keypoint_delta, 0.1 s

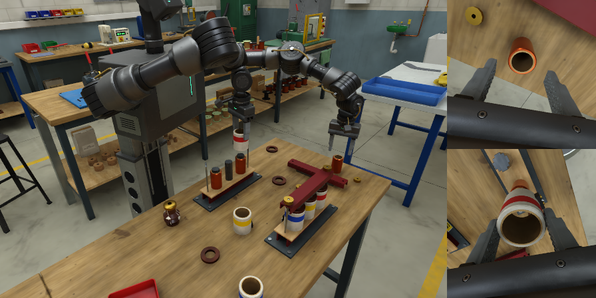R 52 475 950, 0 100 -1, -52 0 86, 58. L 465 588 1000, 0 100 0, -86 0 51, 65. Base. Camera 695, -2 49 87, 100 3 0

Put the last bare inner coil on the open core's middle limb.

R499522496494499513508499491 L499499498501501501501501501 B500500500
